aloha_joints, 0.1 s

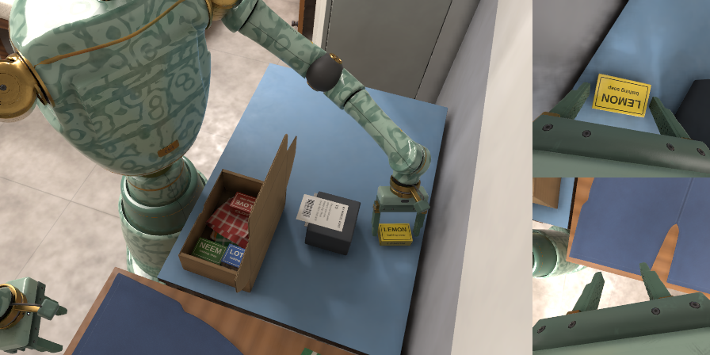R joints 54 87 -55 115 118 -85 -7, 399 -402 201, 14 22 -97, 84 -55 0, 57. L joints 56 31 -44 45 88 -73 -22, 632 335 25, 31 -27 -91, -64 -76 1, 95. Torso joints 347. Base. Camera 839 -269 1063, -43 37 -83, 65 76 0
[0.979, 0.538, -0.764, 0.782, 1.531, -1.271, -0.383, 0.86, 0.944, 1.520, -0.952, 2.002, 2.055, -1.485, -0.117, 0.52, 0.347, 0.000, 0.000, 0.000]

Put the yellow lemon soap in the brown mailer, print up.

[0.981, 0.529, -0.764, 0.766, 1.527, -1.264, -0.393, 0.86, 0.944, 1.520, -0.952, 2.002, 2.055, -1.485, -0.117, 0.52, 0.347, 0.000, 0.000, 0.000]
